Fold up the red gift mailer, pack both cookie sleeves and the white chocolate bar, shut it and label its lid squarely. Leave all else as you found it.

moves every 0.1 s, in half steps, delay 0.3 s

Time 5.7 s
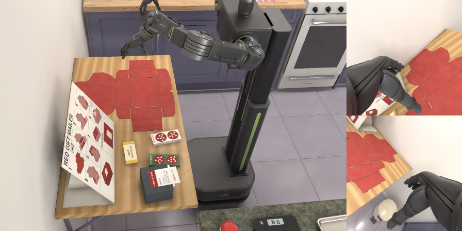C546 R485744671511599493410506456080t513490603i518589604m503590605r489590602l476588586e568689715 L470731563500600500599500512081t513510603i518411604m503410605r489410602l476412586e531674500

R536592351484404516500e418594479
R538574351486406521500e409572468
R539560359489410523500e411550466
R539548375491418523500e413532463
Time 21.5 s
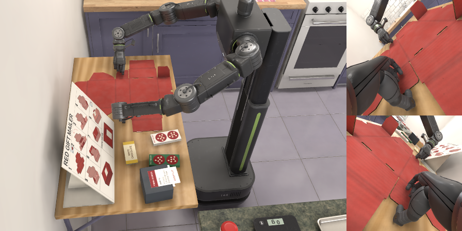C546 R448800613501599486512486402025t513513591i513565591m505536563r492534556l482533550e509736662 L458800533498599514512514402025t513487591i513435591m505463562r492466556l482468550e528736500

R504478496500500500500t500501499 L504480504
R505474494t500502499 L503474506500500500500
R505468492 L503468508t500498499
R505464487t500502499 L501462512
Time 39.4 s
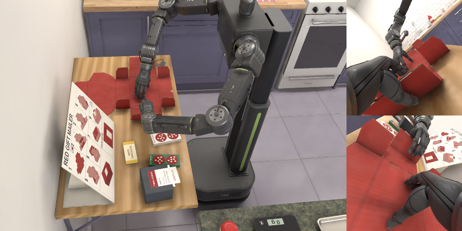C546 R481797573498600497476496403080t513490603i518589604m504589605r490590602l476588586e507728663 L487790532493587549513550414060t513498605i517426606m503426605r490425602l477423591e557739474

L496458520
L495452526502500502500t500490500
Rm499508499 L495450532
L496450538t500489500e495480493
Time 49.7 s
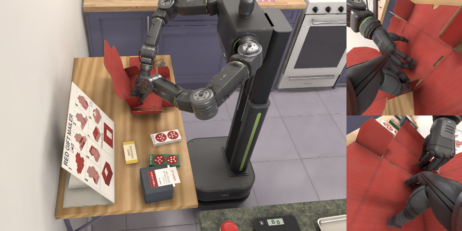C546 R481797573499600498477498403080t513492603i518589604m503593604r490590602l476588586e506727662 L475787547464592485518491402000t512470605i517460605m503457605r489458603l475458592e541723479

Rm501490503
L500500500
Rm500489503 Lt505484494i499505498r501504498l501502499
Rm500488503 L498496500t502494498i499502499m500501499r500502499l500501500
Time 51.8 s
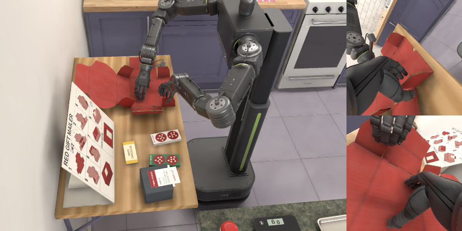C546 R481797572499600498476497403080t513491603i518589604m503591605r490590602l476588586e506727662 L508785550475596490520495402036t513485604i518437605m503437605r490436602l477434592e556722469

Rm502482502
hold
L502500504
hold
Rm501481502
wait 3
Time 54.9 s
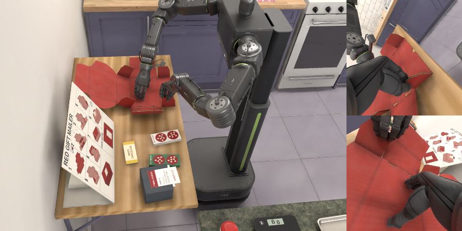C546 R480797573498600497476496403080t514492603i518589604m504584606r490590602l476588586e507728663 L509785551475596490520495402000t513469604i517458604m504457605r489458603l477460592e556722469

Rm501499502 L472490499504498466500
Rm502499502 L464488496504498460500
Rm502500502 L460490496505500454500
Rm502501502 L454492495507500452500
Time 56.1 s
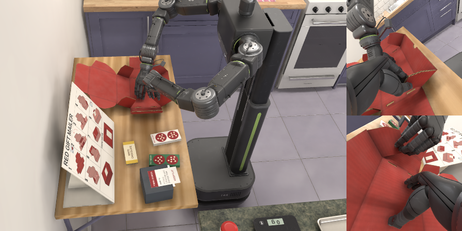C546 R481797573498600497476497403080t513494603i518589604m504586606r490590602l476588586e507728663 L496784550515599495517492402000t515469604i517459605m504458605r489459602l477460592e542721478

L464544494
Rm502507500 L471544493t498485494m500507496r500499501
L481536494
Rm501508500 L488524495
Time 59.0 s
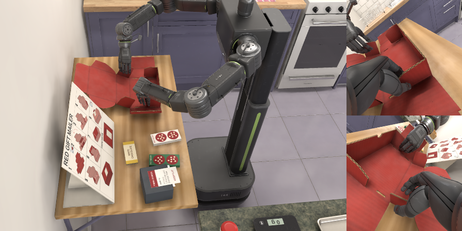C546 R457785602500600510508510401035t513516604i518563605m503563605r490564603l476565591e507722668 L486793549515599495518492402000t512468604i517458605m505457606r490461601l477460592e537726484

hold
hold
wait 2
R500500500
hold
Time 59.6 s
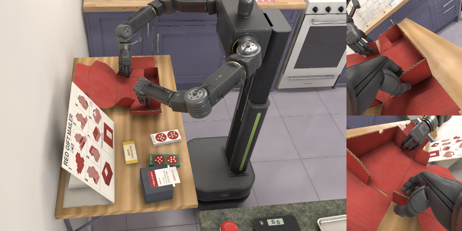C546 R457787602499599510508510401035t513515604i518563605m503563605r490564603l476565591e507723668 L486793549515599495518492402000t512468604i517458605m505457606r490461601l477460592e537726484

hold
Lt502485494m499509495
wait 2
Rt500505500i500496500m500495500r500494500l500494500 Li500505498m502507496
hold
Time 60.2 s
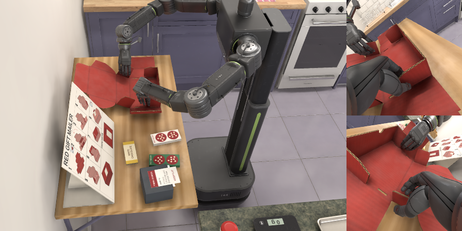C546 R457787602499599510508510401035t513515604i518563605m503563605r490564603l476565591e507723667 L486793549515599495518492402000t512468604i517458605m504457606r490461601l477460592e537726484

Ri500496500m500495500r500494500l500494500
Rt500503500i500496500m500495500r500494500l501494500
Rt500503500i500496500m500495500r500494500 Lm501508495
Rt500503500i500496500m500495500r500494500l500495500
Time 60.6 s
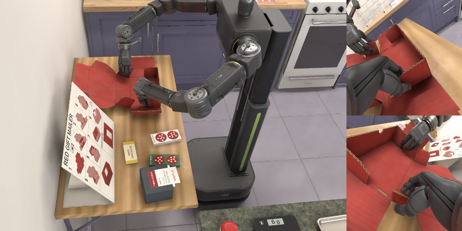C546 R457787602499599510508510401029t513519604i518560605m503560605r490559603l476561591e507723667 L486793549515599495518492402000t512469604i518458605m503457605r490461601l477460592e537726484

Rt500503500i500496500m500495500r500494500l500496500
Rt500504500i500496500m500495500r500494500l500496500
Ri500496500m500495500r500494499l500495500
Rt500504500i500496500m500495500r500494499l500496500
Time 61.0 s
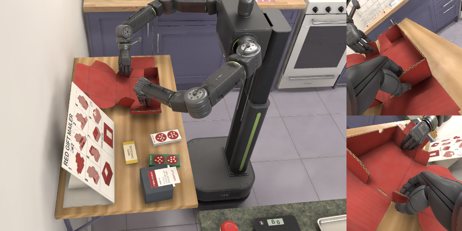C546 R457787602499599510508510401020t513522604i518556605m503554605r490553603l477555591e507723667 L486793549515599495518492402000t512468604i518458605m504457605r490461601l477460592e537726484

Rt500504500i500496500m500495500r500495500l500495500
Rt500504500i500495500m500495500r500497500l500495500
Rt500504500i500495500m500495500
Rt500499500i500495500
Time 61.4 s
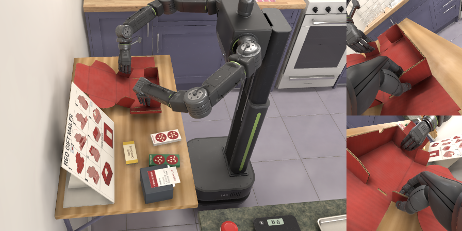C546 R457787602499599510508510401011t513526604i518551605m503548605r490545602l477549592e507723667 L486793549515599495518492402000t512468604i518458605m504457605r490461601l477460592e537726484

Ri500495500
Rt500508498i500498499m500498499l500496500
Rt501517495i499495497m500497498r500498499
Rt502523491i499492495m501495497r500497499
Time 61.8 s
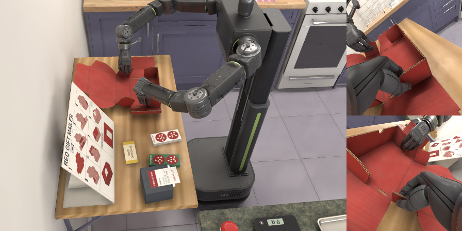C546 R457787602499599510508510401004t513528605i518546605m503543606r489543602l477544592e507723667 L486793549515599495518492402000t512468604i518458605m504457605r490461601l477460592e537726484

Rt502520492r501496498l501499500
R502498502502502500500m501492496r501495498l502498499
R502498502502502504500
R508498503501502512500i500493497l501498499
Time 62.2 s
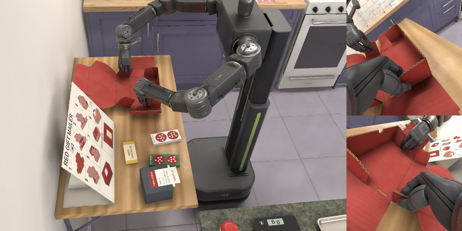C546 R457787602499599510508510401000t513531604i517542604m503543606r489543602l476542592e507723667 L486793549515599495518492402000t512468604i518458605m504457605r490461601l477460592e537726484

R512498503500502520500
R516498504499502526500
R518500504499502528500e514484538 Lt503485494m500509495
R518500504499502530500
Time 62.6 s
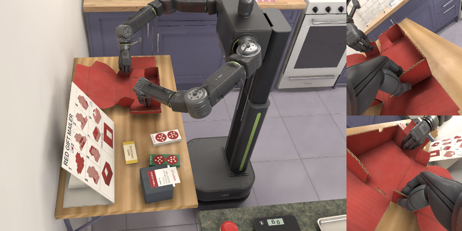C546 R457787602498599511508511401000t513531604i517542604m504543605r489543602l477541592e507723668 L486793549515599495518492402000t512468604i518458605m504457605r490461601l477460592e537726484

R518500502499502530500
R518502502497500530500
R518502502497500528500 Lm502508496
R518504502497500528500
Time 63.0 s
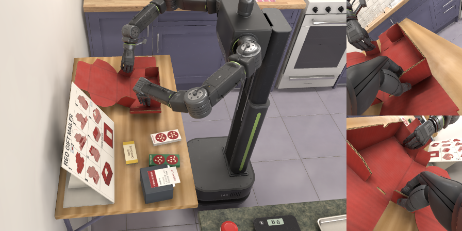C546 R459787602484598511506512401000t513531604i518542604m504543606r489543602l476541592e509721674 L486793549515599495518492402000t512469604i518458605m502457605r490461601l477460592e537726484

R518504502499502528500
R518506502499502528500
R518506502499502528500
R518508502497500528500
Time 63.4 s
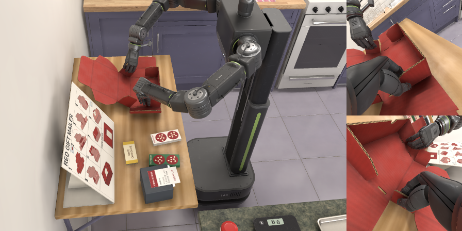C546 R461787602470595510504512401000t513531604i518542604m504543606r489543602l476541592e512720679 L486793549515599495518492402000t512469604i518458605m503457605r490461601l477460592e537726484

R518510502497500528500
R518510502497500528500
R518510504499502528500i499494498r501495497l500499500
R516512504499502530500
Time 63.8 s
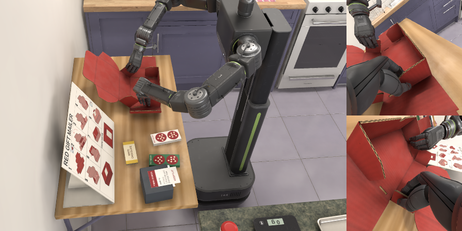C546 R462787602456589510502511401000t513531604i518542604m504543606r489543602l476541592e514720682 L486793549515599495518492402000t513469604i518458605m503457605r490461601l477460592e537726484

R514512503499502530500
R514512503497502530500 Lm501509494
R514516503497502530500
R516520504499504532500
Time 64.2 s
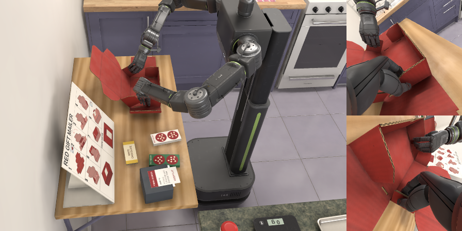C546 R465788603443582509500511401000t513531604i517542604m504542606r489542602l476541592e517725686 L486793549515599495518492402000t513469604i518458605m503457605r490461601l477460592e537726484

R518524504499504530500
R517526506
R513528505499502512500
R512534505t504519493r501497499l501498499
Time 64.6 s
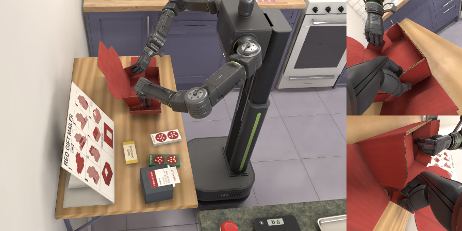C546 R466789603431572508498509400000t512531604i517542604m504542605r489542602l476541592e522732688 L486792549515599495518492402000t513469604i518458605m504457605r490461601l477460592e537726484

R510536505
Rt504520492i500493497m500494497r500499500l501499500
hold
hold
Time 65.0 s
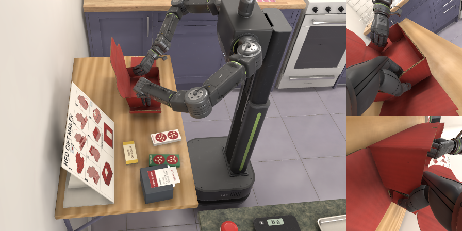C546 R469792603425565508497508400000t511531604i517542604m504542605r490542601l476540592e525737689 L486792549515599495518492402000t513469604i518458605m504457605r490461601l477460592e537726484

hold
hold
hold
L500500502
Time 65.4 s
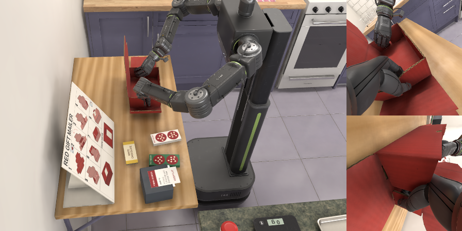C546 R470794603425565508497508400000t511531604i517541604m503541605r489542602l477540592e526739689 L486793549515599495518493402000t513469604i518458605m504457605r490461601l477460592e537726484

hold
hold
hold
Li499504499m500508496
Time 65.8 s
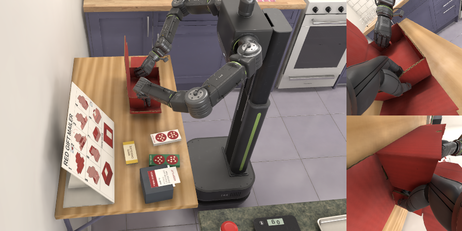C546 R470794603425566508497508400000t511531604i517541604m503541605r489542602l477540592e526739689 L486793549515599495518492402000t513469604i518458605m504457605r490461601l477460592e537726484

Lt501493498i499502499m500504498
Lt500501500i500500499m501500500
Li501499500m501499500r500499500l500499500
Lt500501500i501498500m500498500r500498500l500498500
Lt500502499i500498500m500498499r500497500l500497500
Lt500503500i500497500m500497500r500496500l500496500
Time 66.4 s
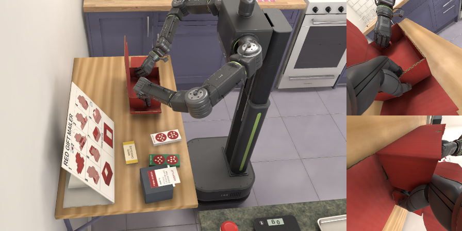C546 R470794603425566508497508400000t511531604i517541604m503541605r489542602l477540592e526739689 L486792549515599495518492402001t512470604i518457605m504456605r490461601l477460592e537726484

Lt500509500i500489500m500489500r500489500l500487500
Lt500509501i500487501m500488501r500485501l499485500
Lt500506500m500490500l500489500
Lt500503500i499494500m500495500r500491501l501493500
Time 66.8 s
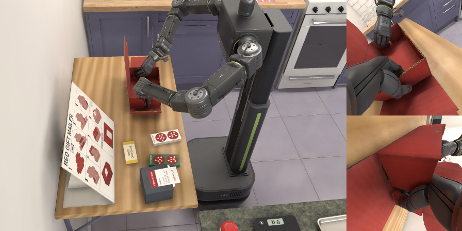C546 R470794603425566508497508400000t511531604i517541604m503541605r489542602l477540592e526739689 L486793549515599495518492402006t512472604i518454605m504453605r490457601l477456592e537726484

Ll500495500
hold
L500480500502500502500
L502450500505502507500
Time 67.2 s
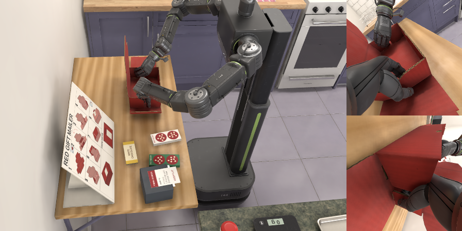C546 R470794603425566508497508400000t511531604i517541604m503541605r489542602l477540592e526739689 L486793549515599495518492402025t512480604i518442605m504442605r490442602l477442592e537726484

L502412498509504511500
L504382496512504515500
L502374484518506520500e541456454
L500384464525508527500
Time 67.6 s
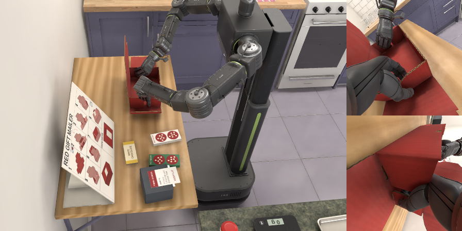C546 R470794603425566508497508400000t511531604i517541604m503541605r489542602l477540592e526739689 L486789549513599496518494402027t512481604i517441605m504442605r490441602l477439592e537725483

L496410441531510533500
L496442423534512536500
L493468411534512538500
L492484407534510538500
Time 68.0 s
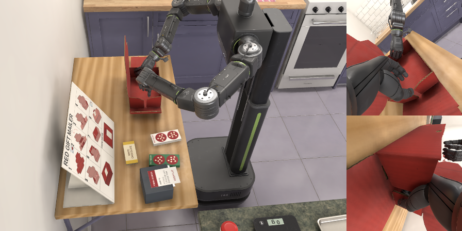C546 R470794603425566508497508400000t511531604i517541604m503541605r489542602l477540592e526739689 L486771546501600505515505401027t512481604i517441605m504441605r490441602l477439592e543719477

L490490404534510540500
L490494404534510540500
L490496404534510540500e550520483
L490498404534510540500e537522490
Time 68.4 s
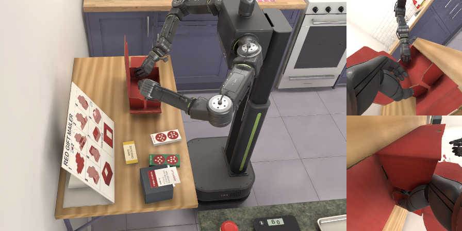C546 R470794602425566508497508400000t511531604i517541604m503541605r489542602l477540592e526739689 L485765534483596524506525403027t512481604i517441605m504441605r490441602l477439592e555721469

L491514413534510540500e526534499
L492538425534510538500e515552510
L496562445529508533500
L497576468523506527500
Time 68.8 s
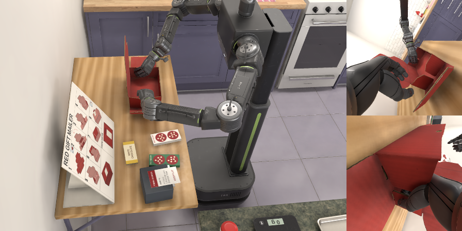C546 R470794602425566508497508400000t511531604i517541604m503541605r489542602l477540592e526739689 L483764519466584542493542410027t512481604i517441605m504441605r490441602l477439592e564725466

L500566486514504518500
L500544498
hold
L500508502500500502500
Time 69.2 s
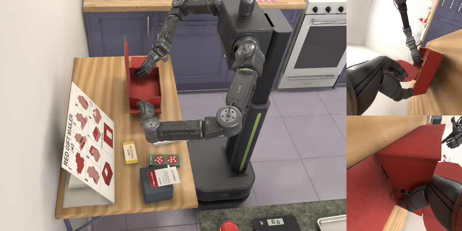C546 R470794602425566508497508400000t511531604i517541604m503541605r489542602l477540592e526739689 L482772511455570556481554418027t512481604i517441605m504441605r490441602l477439592e565732468

hold
hold
L500504504
L499532514
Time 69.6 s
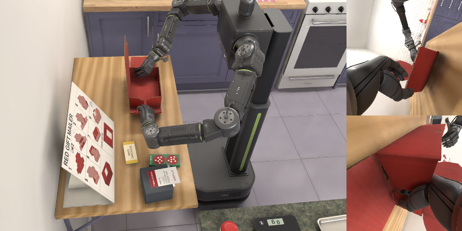C546 R470794602425566508497508400000t511531604i517541604m503541605r489542602l477540592e526739689 L482776511453567558479555419027t512481604i517441605m504441605r490441602l477439592e564736469

L497558526e489544525
L495558548e491548527
L495540568e495546526
L493516584e498538520
L492502594e498536520
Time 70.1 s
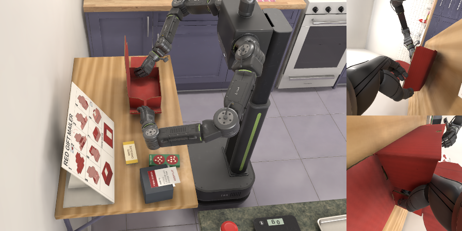C546 R470794602425566508497508400000t511531604i517541604m503541605r489542602l477540592e526739689 L482779512453567558479555419027t512481604i517441605m504441605r490441602l477439592e564738471

L492490594m500498501e498532518
L492478590
L493468582
L494464578i500498501m500501500
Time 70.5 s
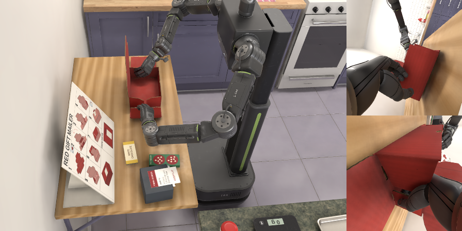C546 R470794602425566508497508400000t511531604i517541604m503541605r489542602l477540592e526739689 L481784522453567558479555419026t512481604i517441605m503442605r490441602l477439592e563745474

L494466572
L495468566i501498501
L495476562496500500500i501498501
L496484556492496499500
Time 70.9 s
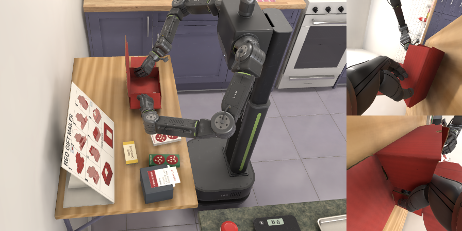C546 R470794602425566508497508400000t511531604i517541604m503541605r489542602l477540592e526739689 L480780535453567557479555419027t512481604i517443605m503441606r490441602l477439592e562747476

L497496550480490498500
L500506540468482497500
L503516530460478496500i500499500e486450478
L504524523456474495500t501500501
